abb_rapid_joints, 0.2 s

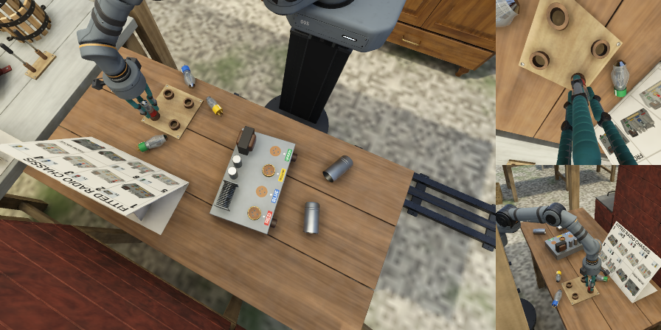R joints 31 16 68 67 -14 52 135, 520 -424 61, 0 -1 -100, 26 97 -1, 30. Torso joints 882. Base. Camera 743 122 820, -24 -17 -95, -46 89 -4
MoveAbsJ [30.9,15.6,67.9,66.6,-14.2,52.5,134.9], vmax, fine, tool0;
g_MoveTo 30.4;
Set_torso [881.5];
Set_base [0.0,0.0,0.0];

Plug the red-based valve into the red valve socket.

MoveAbsJ [30.8,15.6,64.8,67.9,-14.8,54.6,133.4], vmax, fine, tool0;
g_MoveTo 19.5;
